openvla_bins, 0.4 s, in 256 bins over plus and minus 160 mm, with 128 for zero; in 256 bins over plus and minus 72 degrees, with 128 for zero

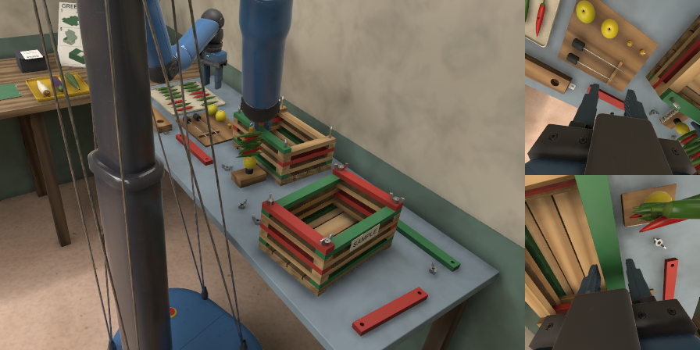R -6 -152 1525, -7 83 55, -82 27 -50, 42. L -181 -331 1653, -7 84 55, 83 35 -43, 42. Base. Camera 843, 7 -83 -55

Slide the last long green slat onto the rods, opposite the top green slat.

140 95 105 128 128 128 114 128 128 128 128 128 128 114 128 128 128
